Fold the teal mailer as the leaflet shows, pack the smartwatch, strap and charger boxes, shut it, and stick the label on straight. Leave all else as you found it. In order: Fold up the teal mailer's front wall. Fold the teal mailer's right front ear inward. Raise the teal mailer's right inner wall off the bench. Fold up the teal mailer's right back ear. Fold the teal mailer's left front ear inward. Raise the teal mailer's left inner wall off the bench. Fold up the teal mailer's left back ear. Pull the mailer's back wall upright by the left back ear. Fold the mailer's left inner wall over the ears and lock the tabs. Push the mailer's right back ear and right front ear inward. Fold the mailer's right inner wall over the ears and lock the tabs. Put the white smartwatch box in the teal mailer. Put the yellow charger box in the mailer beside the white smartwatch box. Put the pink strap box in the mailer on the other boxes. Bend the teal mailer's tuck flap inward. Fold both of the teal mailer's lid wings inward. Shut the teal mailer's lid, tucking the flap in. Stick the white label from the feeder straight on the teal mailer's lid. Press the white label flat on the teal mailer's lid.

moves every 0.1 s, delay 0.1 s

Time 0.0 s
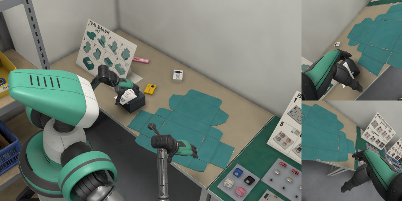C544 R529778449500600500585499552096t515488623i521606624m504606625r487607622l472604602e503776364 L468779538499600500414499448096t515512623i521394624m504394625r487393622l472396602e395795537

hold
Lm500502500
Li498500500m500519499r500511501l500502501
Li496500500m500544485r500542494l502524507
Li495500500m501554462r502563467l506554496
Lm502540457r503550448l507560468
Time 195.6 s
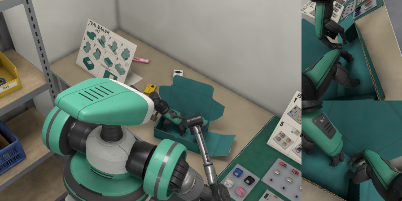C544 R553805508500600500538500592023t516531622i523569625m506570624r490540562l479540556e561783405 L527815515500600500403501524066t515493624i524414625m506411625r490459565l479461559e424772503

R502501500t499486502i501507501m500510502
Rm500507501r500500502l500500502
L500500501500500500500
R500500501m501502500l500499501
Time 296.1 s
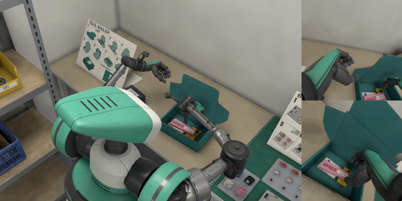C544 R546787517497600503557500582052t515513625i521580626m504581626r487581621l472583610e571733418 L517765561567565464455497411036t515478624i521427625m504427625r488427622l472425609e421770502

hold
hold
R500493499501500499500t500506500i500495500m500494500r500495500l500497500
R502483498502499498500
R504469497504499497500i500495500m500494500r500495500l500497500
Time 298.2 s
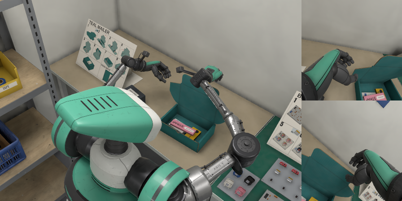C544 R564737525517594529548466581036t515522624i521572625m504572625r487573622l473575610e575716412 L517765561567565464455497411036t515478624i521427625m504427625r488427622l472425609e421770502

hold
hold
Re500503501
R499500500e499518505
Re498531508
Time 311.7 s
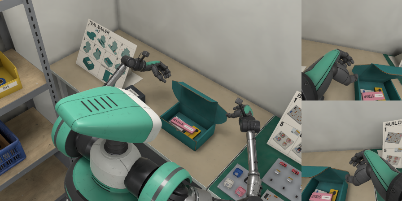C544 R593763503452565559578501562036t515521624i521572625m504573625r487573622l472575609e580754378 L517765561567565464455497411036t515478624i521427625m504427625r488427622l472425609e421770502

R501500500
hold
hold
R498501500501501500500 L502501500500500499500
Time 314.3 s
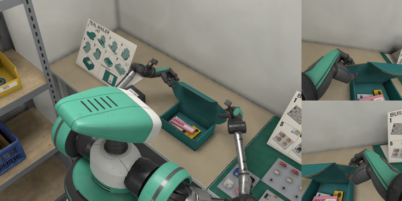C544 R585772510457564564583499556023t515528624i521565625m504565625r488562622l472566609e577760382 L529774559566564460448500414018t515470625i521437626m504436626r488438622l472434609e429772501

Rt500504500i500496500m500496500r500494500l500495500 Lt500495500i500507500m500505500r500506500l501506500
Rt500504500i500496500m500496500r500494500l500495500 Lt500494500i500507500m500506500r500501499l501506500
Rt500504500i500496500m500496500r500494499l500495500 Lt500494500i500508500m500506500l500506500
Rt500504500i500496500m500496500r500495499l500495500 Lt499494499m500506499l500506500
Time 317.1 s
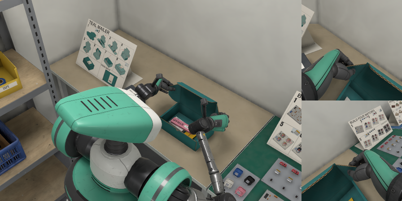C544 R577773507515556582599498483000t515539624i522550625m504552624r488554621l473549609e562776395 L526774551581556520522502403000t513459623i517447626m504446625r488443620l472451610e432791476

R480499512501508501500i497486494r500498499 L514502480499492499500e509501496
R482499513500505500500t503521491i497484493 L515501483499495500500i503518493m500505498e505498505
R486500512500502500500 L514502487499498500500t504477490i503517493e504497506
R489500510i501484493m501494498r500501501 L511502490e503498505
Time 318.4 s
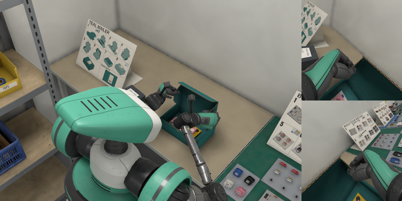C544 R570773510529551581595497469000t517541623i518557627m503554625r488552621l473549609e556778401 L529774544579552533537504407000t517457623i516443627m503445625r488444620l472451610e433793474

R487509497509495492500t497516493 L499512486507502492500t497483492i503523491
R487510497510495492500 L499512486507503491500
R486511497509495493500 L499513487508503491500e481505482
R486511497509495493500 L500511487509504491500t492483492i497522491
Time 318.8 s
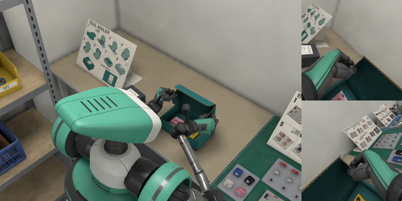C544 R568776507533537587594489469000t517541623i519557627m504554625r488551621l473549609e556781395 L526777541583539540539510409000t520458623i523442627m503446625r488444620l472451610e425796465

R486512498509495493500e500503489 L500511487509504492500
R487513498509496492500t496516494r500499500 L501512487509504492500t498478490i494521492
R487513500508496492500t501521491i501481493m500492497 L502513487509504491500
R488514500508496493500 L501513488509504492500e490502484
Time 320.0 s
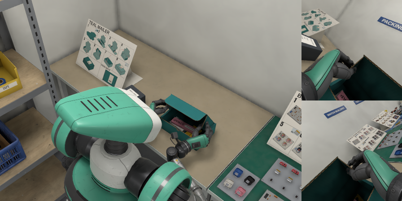C544 R563784500535504593591475467000t522541623i527556627m504552625r488549621l472549609e554785387 L520786535589505545542526413000t520456623i519441627m504444626r488444620l472451610e416797451

R497502504 Lt497482492i502524491
Li504525490
Rt495521490i493479490m501495497r500499499 Lt497482492i503524491
Li500522492m501510496
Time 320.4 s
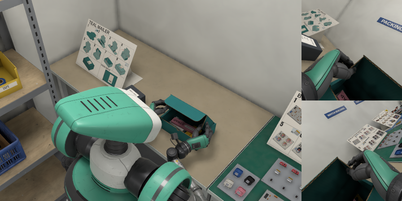C544 R563785500535504594591475467000t521541623i526556627m504552625r488548621l472549609e554785386 L520786535589505545542526413000t519456623i519441627m503445625r488444620l472451610e416797452

Lt495482492i501523491
R496501504i500481493m501493497 L504503498i503524491
R495502504 L505503497i501522491
R494503505 L506502495t492480491i496517494m501507496
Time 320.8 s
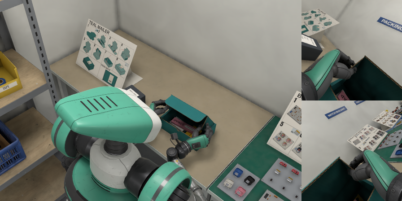C544 R563784500535504593591474467000t518542623i522557627m505554625r488548620l473549609e554785387 L520786535589505545542526413000t521457623i525442628m504446625r488444620l472451610e416797451

R494504504498497500500t498519491i497478491 L506503494499503501500
R493505503 L505505494
R494506502497497501500 L504505494499503502500t492482491i496520493m500510495
R495506502i503481493m500491496 L504505495
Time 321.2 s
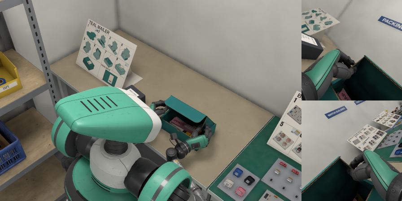C544 R562785500535505593591474467000t518542623i516557627m505555626r488548620l472549609e554785387 L520787534589506544542525413000t520456623i523440628m504444625r488444620l472451610e416797450

R496505502 L504504496
Lt495483492i498522492m502510495
hold
hold
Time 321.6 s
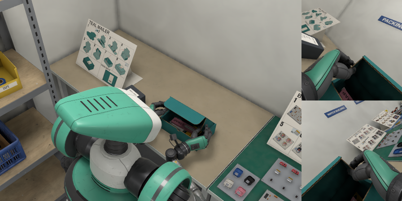C544 R562786499535506593591475467000t518542623i519558627m505555626r488548620l472549609e554785386 L519787534589506544541526413000t517456623i519440628m503444626r488444620l472451610e415797450

Rt499510497i501490497m500495498 Li500524491
Rt501500500i500499500m500499500r500499500
R496502504t500499500i500501500m500501500r500501500l500501500
Rt500499499i499501499m500502499r500502500l500502500
Rt499499499m500502499r500503500l500503500
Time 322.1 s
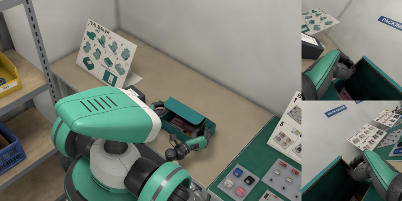C544 R561786500534506594591475468004t519540623i519561628m505557627r488549620l473549609e553785386 L519787534590506544541526413000t517456623i519441628m503444625r488444620l472451610e415797450

Rt499498499i500500499m500502499r500504500l500504500
Rt498489501i501507498m500508499r500513501l499511500
Rt498484502i502512498m500512500r500518501l500516500
Rt498480502i502516497m500515500r500521501l500521500
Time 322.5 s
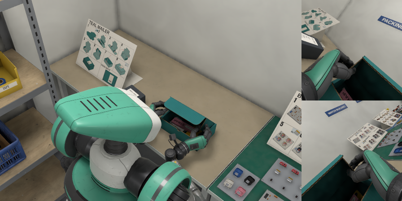C544 R561787500533506594592475469016t517533623i519567626m504563625r488558621l472558609e554785386 L520787534590506544541526413000t517457623i519441628m503444625r488444620l472451610e415797450

Rt498487501i503514497l500516500
Ri501505500m500507500r500508500l500511500
Ri500498501m500503500
Ri500495502m500501500
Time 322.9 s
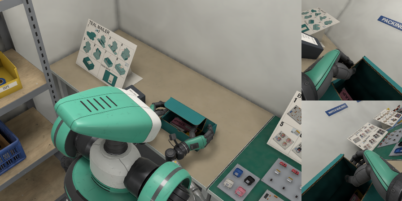C544 R561787501533507594592475470046t515518624i521581624m504576625r488576622l472578610e554785386 L520787534590506544541526412000t516457623i519442627m504445625r488444620l472451610e415797450

hold
L502504499
hold
R500500498 L501504500
R499500495
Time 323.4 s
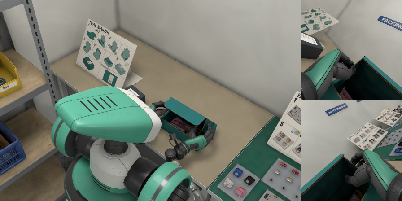C544 R561787500533507594592474470044t515517624i521576626m504577625r488577621l473579610e554785386 L520787534590506544541526412000t516458623i519442627m504445625r488444620l472451610e415797451

R497499491 L501504500
R495499486 L501504500
R494499483e505499488
R494499482
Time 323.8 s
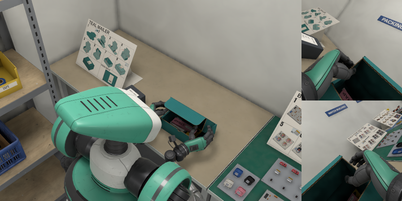C544 R559787496533507594592474470044t515517624i521576626m504577625r488577621l473579610e555785382 L520787534590506543541526412000t516458623i519442627m504445625r488444620l472451610e415797451

R495497483499499500500 L501504500
R496494484497499500500
R499489486493497498500 Lt496481492i501521492m501508497
R503483490488494496500
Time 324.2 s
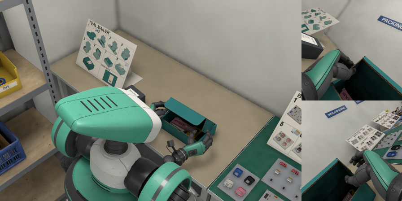C544 R557785489531511594592473473044t515517624i521576626m504577625r488577621l473579610e557784376 L520787534590506543541526412000t516458624i519443627m504446625r488444620l472451610e415798451

R506479493485492495500
R506477494483491495500 Lt495480491i499519493m500507496
R506477494482491495500e524475486
R506476494482490495500e524472487
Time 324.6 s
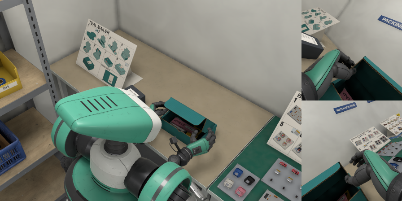C544 R559778486523528593592463489044t515517624i521576626m504577625r488577621l473579610e566776370 L520788534590506544541525412000t517459624i523443627m504447625r488444620l472451610e415798450

R506476495482490495500e522472489 Lt495480491i497516494m501505498
R506476495483491494500e520472490
R506476495483491494500
R506476495482491495500
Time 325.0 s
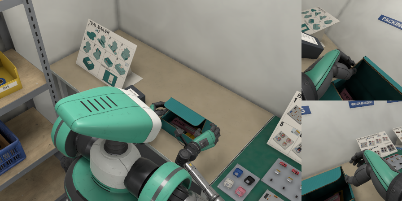C544 R561769484514549586589456510044t515517624i521576626m504577625r488577621l473579610e574764366 L520788534590507543540525412000t518459624i523443627m504447625r488444620l472451610e415797450

R504479498482490495500 Li497517494m500506497
R501482503482490495500
R497487510482491494500
R493491517482491494500 Li499519493
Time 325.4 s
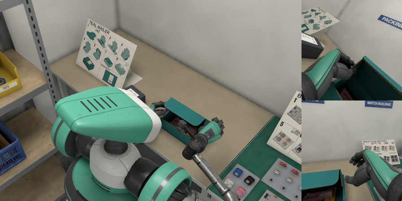C544 R562761483508568573583455533044t515517624i521576626m504577625r488577621l473579610e579756368 L520788534590507543540525412000t517459624i521443627m504447625r488444620l472451610e415797451

R490494523482491495500
R489496525482491495500e503490541
R488496526482491495500 Li496516494m500505498
R489496525482491494500
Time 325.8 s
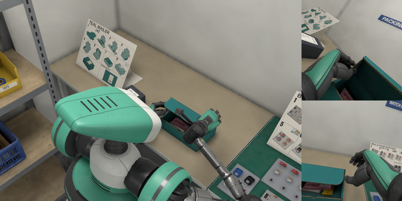C544 R557760491505583555575460553044t515517624i521576626m504577625r488577621l473579610e580753383 L520788534590507543540525412000t518459624i524443627m504448624r488444620l472451610e415798450

R488496525483491494500
R488496526483491495500 Li498518493m501504498
R488497526483491495500
R489497526482491495500
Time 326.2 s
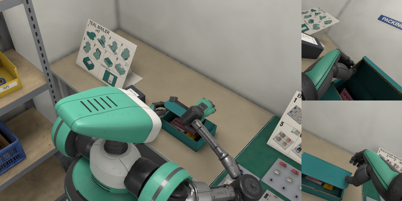C544 R553759501506594534565470570044t515517624i521576626m504577625r488577621l473579610e578747400 L520788534590507543540525412000t517459624i521443627m503447625r488444620l472451610e415797451

R490497522485492495500
R492497517489494496500
R496499510493496498500e495490514
hold
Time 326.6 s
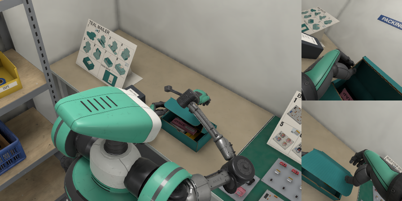C544 R549758508510598516555482581044t515517624i521576626m504577625r488577621l473579610e574742412 L520788534590507543540525412000t517459624i521443627m503447625r488444620l472451610e415797451

R500500501
hold
hold
hold
R501502500
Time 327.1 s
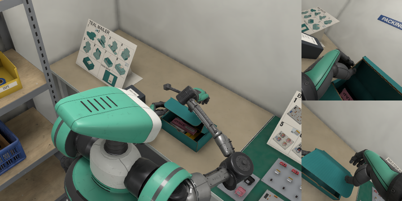C544 R548758509509599514554483582044t515517624i521576626m504577625r488577621l473579610e574742412 L520788534590507543540525412000t517459624i521443627m503447625r488444620l472451610e415798451

R501505499
R501509498500501500500
R501512498
R501514498500502500500
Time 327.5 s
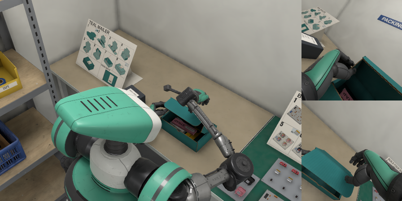C544 R549760508509599514555483582044t515517624i521576626m504577625r488577621l473579610e574743411 L520788534590507543540525412000t517459624i521443627m503447625r488444620l472451610e415798451

R501514498
R500513498
R500512499500501499500
R500510499
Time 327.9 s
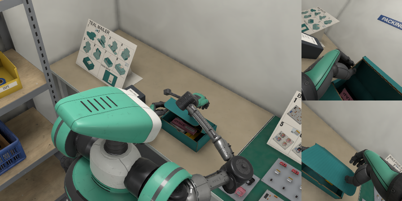C544 R549766507510598514556483581044t515517624i521576626m504577625r488577621l473579610e574746409 L520788534590507543540525412000t517459624i521443627m503447625r488444620l472451610e415798451

R500509500
R500508500
R500508500
R500506500t500499500
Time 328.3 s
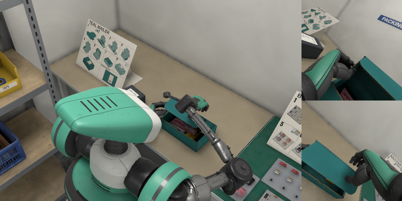C544 R549769507511598514557482580043t515518624i521576626m504577625r488577621l473579610e574747409 L520788534590507543540525412000t517459624i521443627m503447625r488444620l472451610e415798451

R500504500
Rt500498500
R500502500
hold
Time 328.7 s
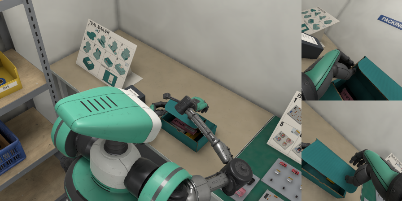C544 R549770507511598514557482580044t515518624i521576626m504577625r488577621l473579610e574748409 L520788534590507543540525412000t516459624i521443627m503447625r488444620l472451610e415798451

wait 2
Lt498490496i500510497m500502499
Lt501500500i500501500m500501500
Lt500501500i500499500m500499500r500499500l500499500
Lt499501500i499499500m500498500r500498500l500498500
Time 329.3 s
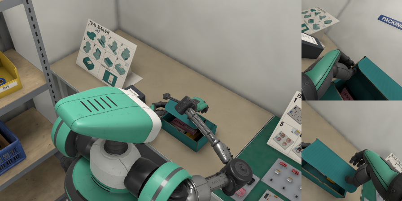C544 R549771507511598514557482580045t515517624i521576626m504577625r488577621l473579610e574748409 L520788534590507543540525412002t518461624i521442628m503446625r488444620l472451610e415797451

Lt499502500i499497500m500497500r500497500l500497500
Lt499502500i500493501m500497500r500496500l500496500
Lt498509500i500489498m500492500r500491501l500490500
Rt501501501 Lt498515500i501484496m500487500r500486501l500481500
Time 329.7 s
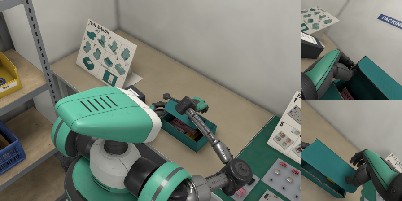C544 R549771507511598514557482580045t515516624i521576626m504577625r488577621l473579610e574748409 L520788534590507542539525412010t516465624i520438628m503442625r488438620l472445610e415797451

Lt499518500i500486497m501484500r500482501l500480500
Rt501501500 Li501489499m501487500r500488501
Lt500507500i500496501r499493500l501490499
Lr499499500
